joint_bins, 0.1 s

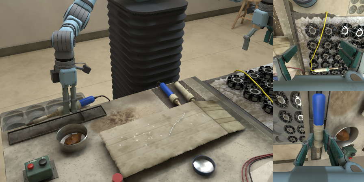R joints 35 41 56 30 -88 65, 436 -537 68, 13 -11 -98, 99 5 13, 30. L joints 66 0 44 0 -111 0, 553 211 186, 0 0 -100, 0 100 0, 120. Torso joints 343. Camera 1188 -651 627, -73 37 -57, 45 89 0

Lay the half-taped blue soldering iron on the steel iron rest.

133 127 120 126 130 127 31 128 128 128 128 128 128 255 128
